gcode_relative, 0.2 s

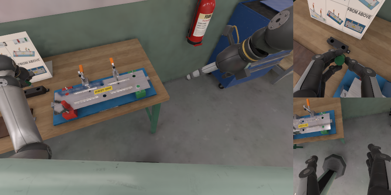R 453 -207 365, 37 23 -90, 34 -93 -10, 126, tips 0 -75 145, 23 74 147, 0 74 147, -23 74 147. L 548 658 184, 35 48 -81, 76 -65 -5, 18, tips 0 14 143, 23 -6 144, 0 -22 148, -23 -6 143. Base. Camera 125 2 705, 54 2 -84, 3 -100 0

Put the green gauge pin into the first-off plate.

T2 G91 G1 X-7.8 Y-45.6 Z3.6 A1.1 B-1.0 C3.6 S2.6
T2 M100 (thumb) 0.0 1.1 0.7
T2 M100 (index) 0.0 -1.3 0.6
T2 M100 (middle) 0.0 -1.7 0.8
T2 M100 (ring) 0.0 -1.0 0.5
